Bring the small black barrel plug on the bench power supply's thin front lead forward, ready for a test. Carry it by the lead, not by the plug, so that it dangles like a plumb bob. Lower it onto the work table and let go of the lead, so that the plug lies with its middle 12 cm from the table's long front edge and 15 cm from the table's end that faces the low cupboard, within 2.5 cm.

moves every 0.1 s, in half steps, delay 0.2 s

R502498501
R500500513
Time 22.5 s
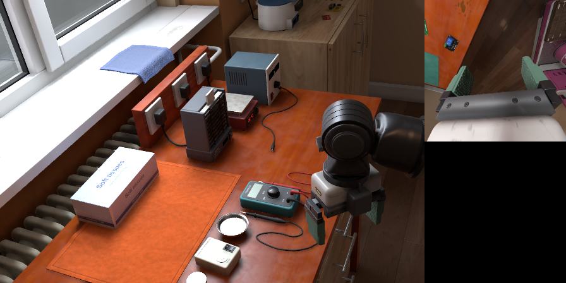C533 R532647403500600500594500533094e556605397

R499502532503498502494
R497506558505496504500
R496510579506496505495
R493516600508494506500
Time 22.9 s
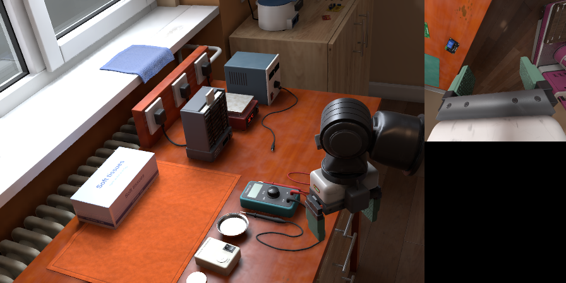C533 R532647405500600501594500533088e556605399

R492518611510494507495
R491520616511492508500
R491518616511494508495
R493518617511494508500
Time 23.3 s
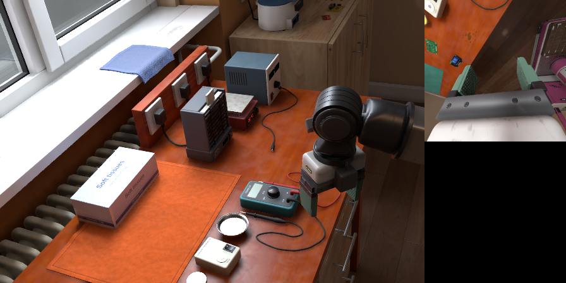C533 R530651426495600507593502537078e556608413

R491518616510494507495
R493518617511492506500
R491518616512492507495
R491520616512494507500
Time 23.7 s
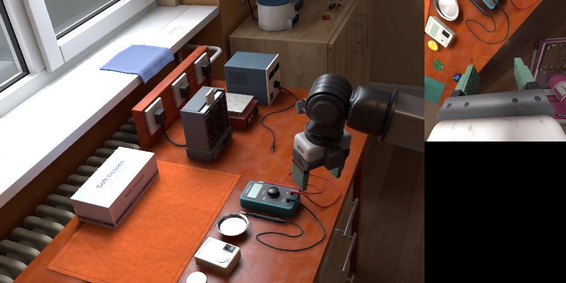C533 R528655446490599512591504541068e556612431

R493520617512494507495
R493518617511494506500
R493516617512494507496
R491518616512494507500
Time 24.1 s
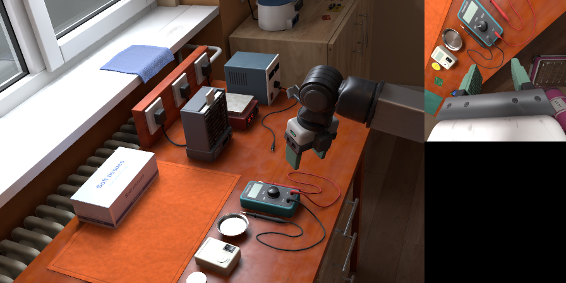C533 R525660472484597520588505546058e556617449

R492518614512494507495
R491518616511494506500
R491518616511494506495
R491518616511492506500
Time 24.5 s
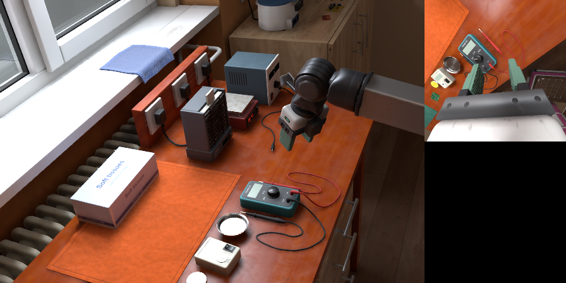C533 R523664495479594527586505551049e556622467

R492518614512492507495
R494518615512494507500
R493518617514494505495
R491518616512494504500
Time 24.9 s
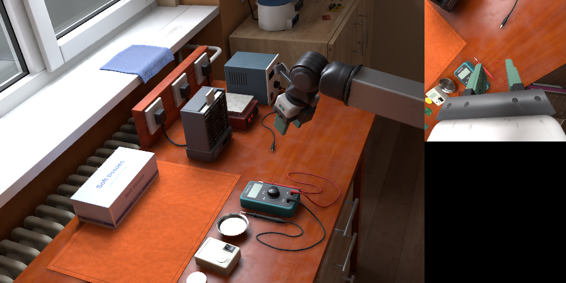C533 R521668515474591532584504555039e555627486

R489522614512494504496
R488526613511496506500
R483532610511496506500
R479540602509496504500
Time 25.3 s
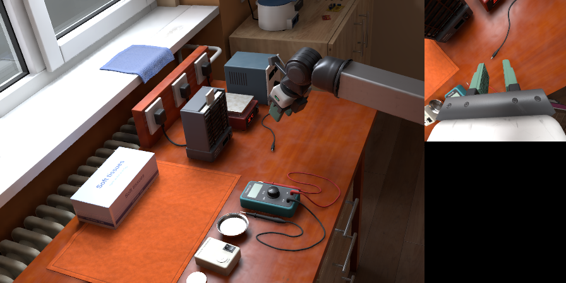C533 R519672538470587538581502558030e554633504

R475550594508496503497
R472554584
R470554573503498502500
R473548552
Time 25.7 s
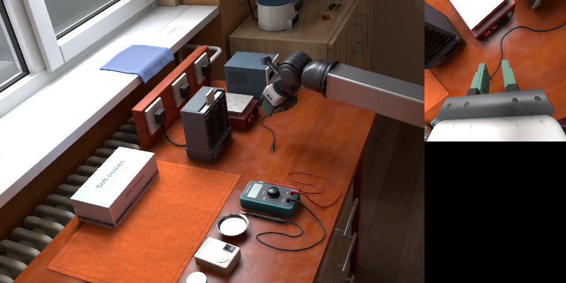C533 R514682561466584543579501561027e551642522

R482536534
R490520517
R497508508
hold
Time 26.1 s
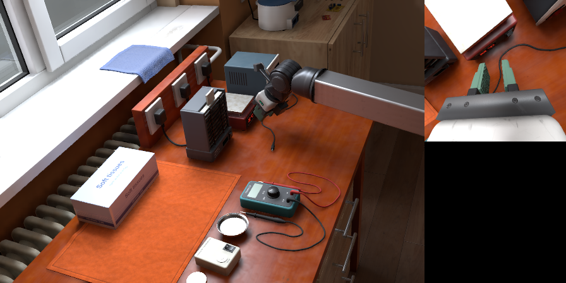C533 R509691571465583544579501562027e546651532

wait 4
R502494501
hold
hold
hold
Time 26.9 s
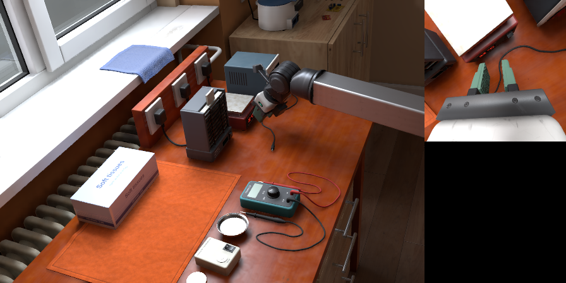C533 R509692571465583544579501562027e545652533

R501510506
R500524513
R501534516
R500532513
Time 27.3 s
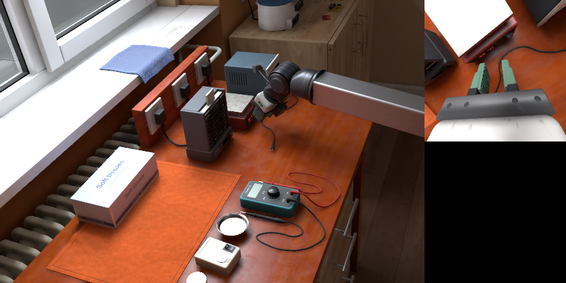C533 R509692571465583544579501562027e545653533

R501526508
R501520506
R502510501
hold
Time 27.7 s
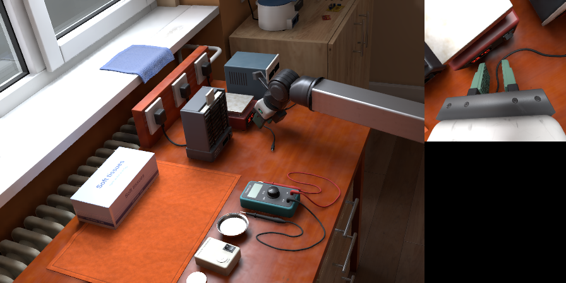C533 R508700574465583544579501562027e545659536

hold
hold
R502500501500500500473
hold
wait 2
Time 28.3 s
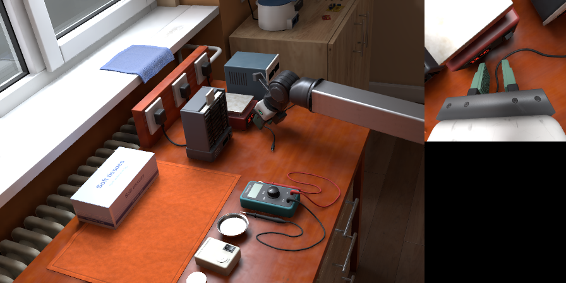C533 R508700574465583544579500562023e544660536

R503496500
R503482500503500502500
R504464498506498505500
R505438496513496510500
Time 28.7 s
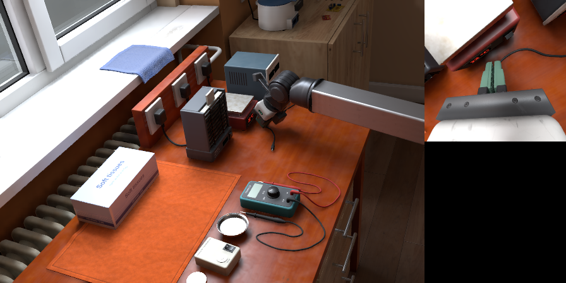C533 R508700574465583544579500562003e544660536

R506416495515492514500
R506398492518492516500
R506392492520490517500
R509390492521488518500
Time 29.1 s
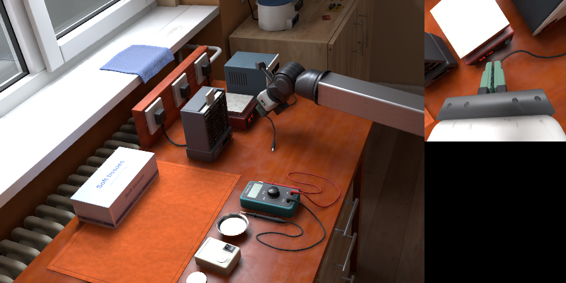C533 R509687573458576549576500564003e548653533

R516390495520484520500
R526400499518478519500
R534414501515472516500
R542440504509466512500
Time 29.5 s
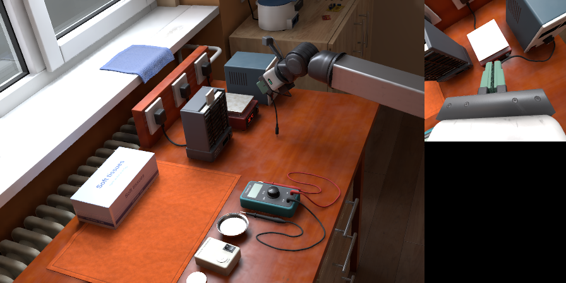C533 R511666572444563555570500571003e556640528

R548462509504462508500
R550476513504460505500
R552482511502460504500
R553488510500460503500
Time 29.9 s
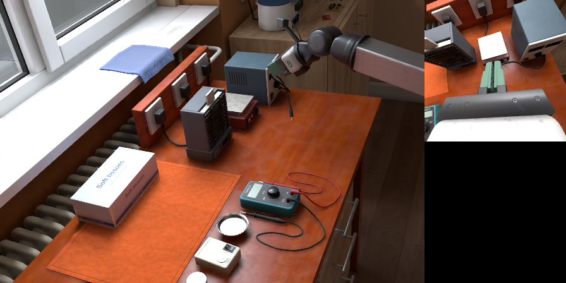C533 R518656572430556545555500584003e570632533

R556492512500460503500
R556498512500460503500
R559504514502460501500
R560510513500460500500
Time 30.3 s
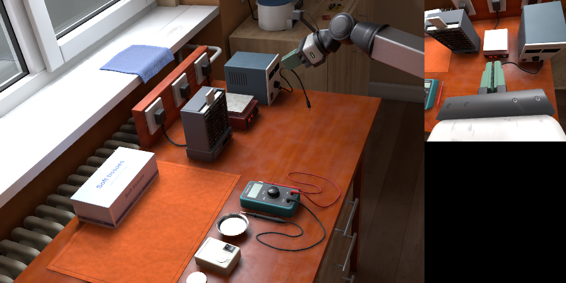C533 R529654574419554525530500595003e585631543

R562512514500462500500
R554510511500466500500
R547508510500472500500
R534506508500480500500
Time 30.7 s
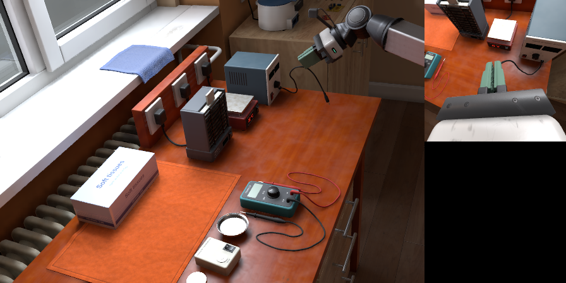C533 R542656578415553500500500600003e597633556

R524504508500486500500
R510502503
hold
hold
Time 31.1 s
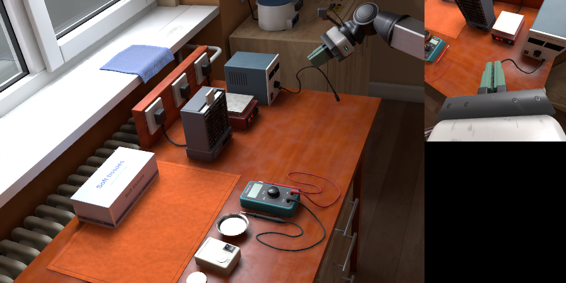C533 R548658579416553489487500599003e603635563

hold
hold
hold
hold
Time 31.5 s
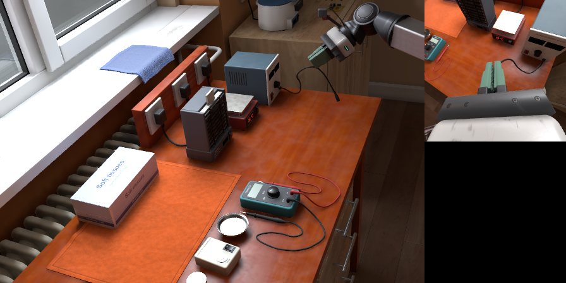C533 R548658579416553489487500599003e604635564

hold
R502512501
R499526502
R496544505
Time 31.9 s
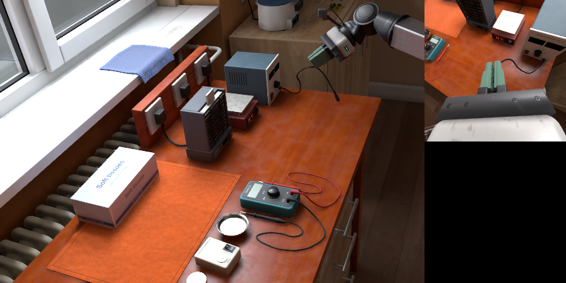C533 R548658579416553489487500599003e604635564

R492552504500500497500
R482552501500500493500
R471544496501500488500
R463538492502500487500
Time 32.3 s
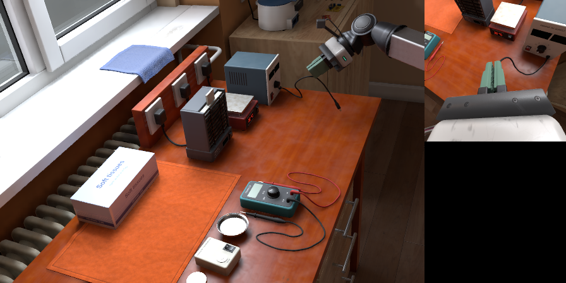C533 R547666580416553489487500599003e603642564

R462536494501500486500
R462536494502500484500
R465538494502500484500
R468540493503500482500
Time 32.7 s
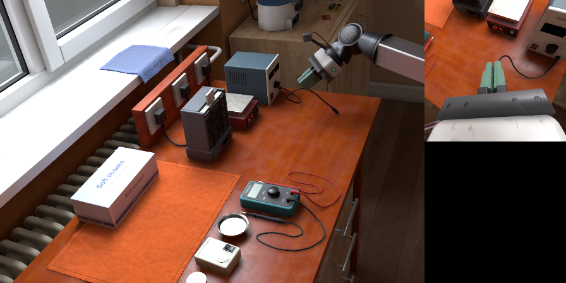C533 R540675578421560489487500599003e594647563

R472542494503500480500
R474546495502500477500
R476548495502500477500
R481546498503500480500
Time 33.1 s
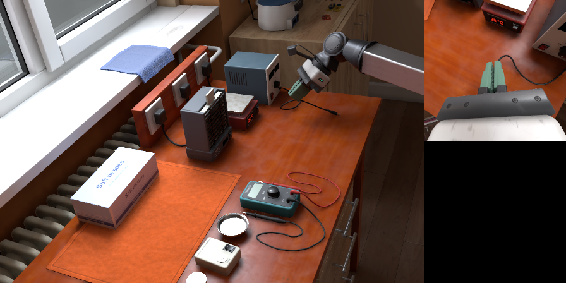C533 R533684577431571491487500599003e584650562

R487542498502500481500
R491534498502500484500
R494522498501500488500
R497510500
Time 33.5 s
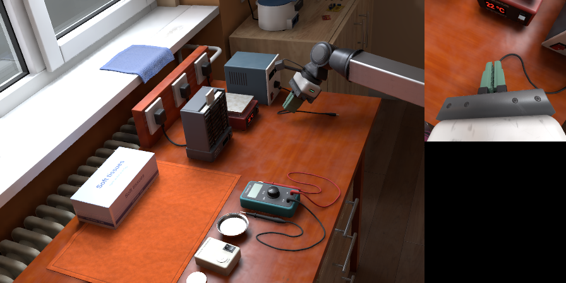C533 R529694576441581492487500599003e575655561

hold
hold
hold
R500496500500500500540
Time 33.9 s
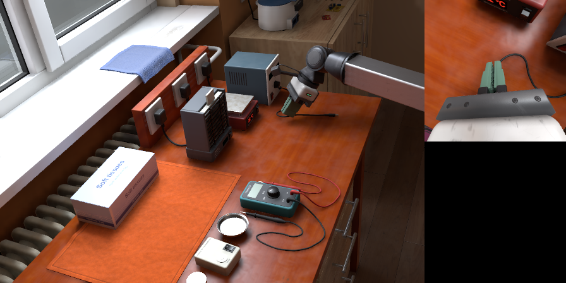C533 R528697576444583492487500599003e572657560

hold
hold
hold
hold
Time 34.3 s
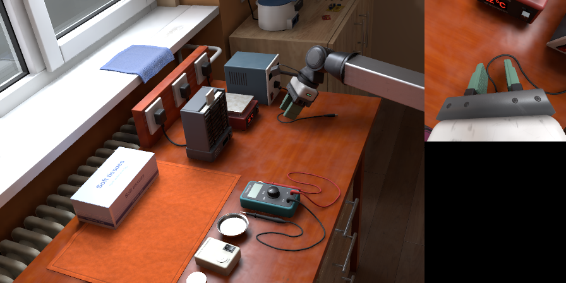C533 R528696576444583492487500599035e572657560

hold
R504488501
R507472500
R512448501500500500505
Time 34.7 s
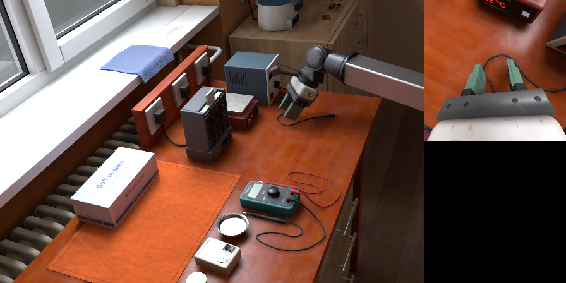C533 R528696576444583492487500599043e572657560

R516428499
R522412494500500500509
R528402486
R533400482500500500503
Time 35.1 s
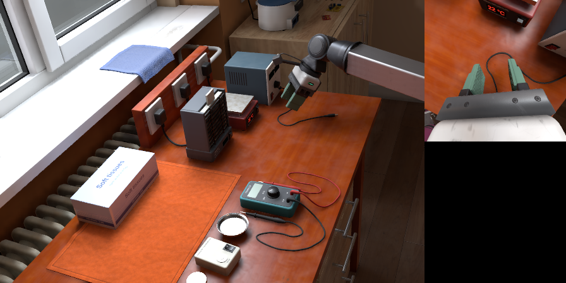C533 R530688576444583492487500599048e573649560

R533408482
R529424484
R521444488
R512466494
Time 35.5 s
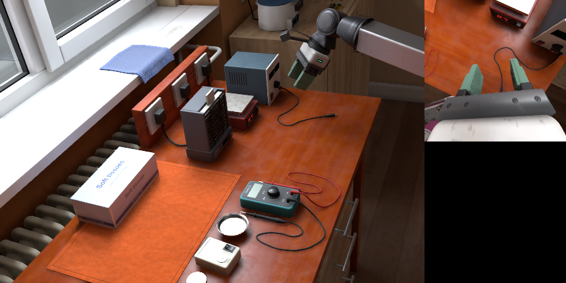C533 R536667573445583492487500599055e579632557

hold
R502494501
hold
hold
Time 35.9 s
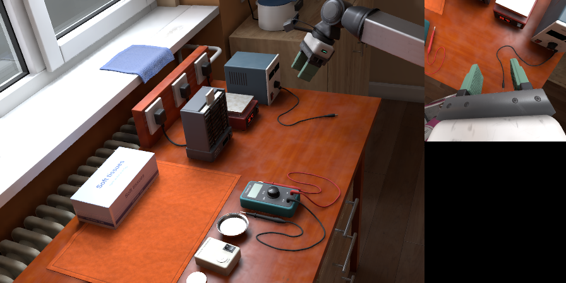C533 R538662571445583492487500599055e582625556

hold
hold
hold
hold
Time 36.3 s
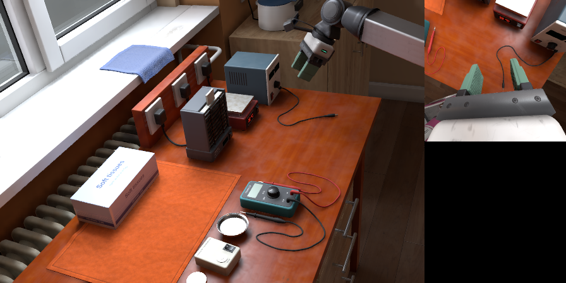C533 R538661571445583492487500599055e582625556

hold
hold
hold
hold
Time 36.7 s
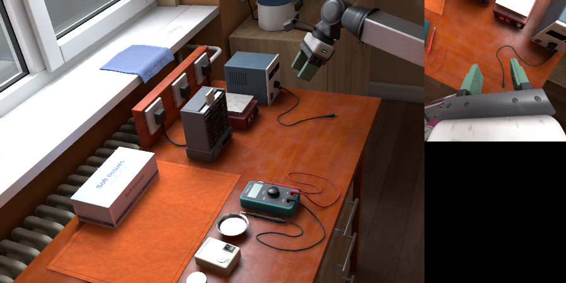C533 R538661571445583492487500599055e582625556

done
